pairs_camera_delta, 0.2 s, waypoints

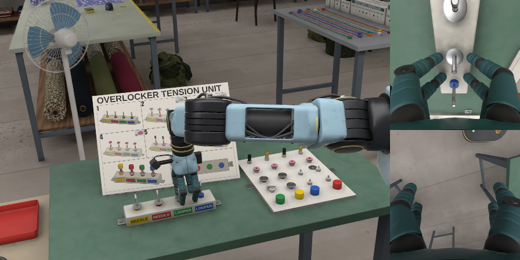R 854 -81 1221, 5 91 42, -100 4 5, 112, tips 19 -66 131, 19 66 131, -19 66 131, -19 -66 131. L -24 178 1323, 6 90 42, -26 -40 88, 34, tips 19 25 131, 19 -26 131, -19 -22 131, -19 22 131. Base. Camera 770, -5 -90 -42

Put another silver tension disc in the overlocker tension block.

R: position x=+1 y=+0 z=+0 rotation rx=+0.1 ry=+0.0 rz=+0.0 | L: position x=-1 y=-38 z=-17 rotation rx=+0.4 ry=+0.0 rz=+0.2 grip=-2 thumb thumb_x=+0 thumb_y=-1 thumb_z=+0 index index_x=+0 index_y=+2 index_z=+0 middle middle_x=+0 middle_y=-2 middle_z=+0 ring ring_x=+0 ring_y=+1 ring_z=+0 | base forward=+0 left=+0 turn_left=+0.0
